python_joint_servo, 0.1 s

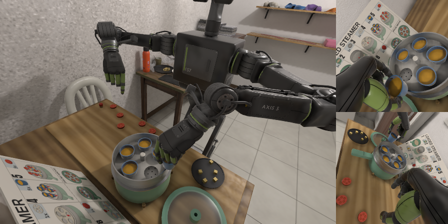R joints 90 67 -74 119 102 -67 -7, 411 -189 1067, 0 1 -100, 50 87 1, 37, tips 15 11 124, 15 82 126, 7 44 74, -10 40 66, -21 39 60. L joints 90 51 -86 106 74 -60 28, 526 160 1008, 0 0 -100, -86 51 0, 27, tips 15 -18 124, 15 -75 125, 7 -44 63, -10 -42 56, -22 -42 51. Torso joints 426. Base. Camera 772 302 1378, -67 -45 -59, -60 80 8
right.servo_j([1.570, 1.166, -1.290, 2.078, 1.786, -1.166, -0.128])
right.gripper.move(0.037)
right.move_thumb(0.015, 0.011, 0.124)
right.move_index(0.015, 0.082, 0.126)
right.move_middle(0.007, 0.044, 0.074)
right.move_ring(-0.010, 0.040, 0.066)
right.move_little(-0.021, 0.039, 0.060)
left.servo_j([1.567, 0.891, -1.501, 1.844, 1.300, -1.047, 0.488])
left.gripper.move(0.027)
left.move_thumb(0.015, -0.018, 0.124)
left.move_index(0.015, -0.075, 0.125)
left.move_middle(0.007, -0.044, 0.063)
left.move_ring(-0.010, -0.042, 0.056)
left.move_little(-0.022, -0.042, 0.051)
torso.move(0.426)
base.move(0.000, 0.000, 0.000)

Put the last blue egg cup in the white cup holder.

right.servo_j([1.569, 1.168, -1.290, 2.080, 1.786, -1.164, -0.128])
right.move_ring(-0.010, 0.040, 0.065)
right.move_little(-0.022, 0.039, 0.060)
left.servo_j([1.578, 0.764, -1.529, 1.749, 1.236, -1.055, 0.583])
left.gripper.move(0.012)
left.move_thumb(0.015, -0.029, 0.122)
left.move_index(0.016, -0.063, 0.123)
left.move_little(-0.021, -0.041, 0.052)
